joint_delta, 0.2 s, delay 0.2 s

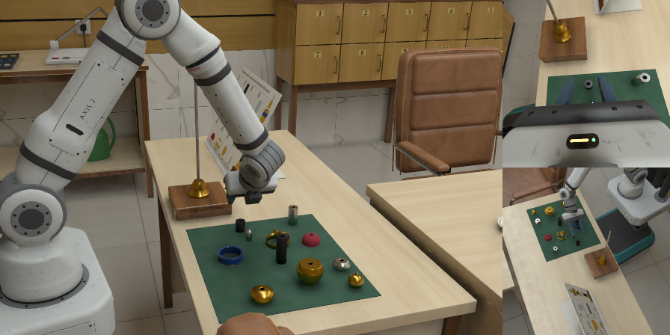R joints 6 29 121 67 50 40, 529 111 102, 12 70 -70, 98 -17 0, 45. Torso joints 381. Camera 20 -939 651, 42 83 -37, 89 -45 1

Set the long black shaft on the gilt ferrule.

R618493509532476510496
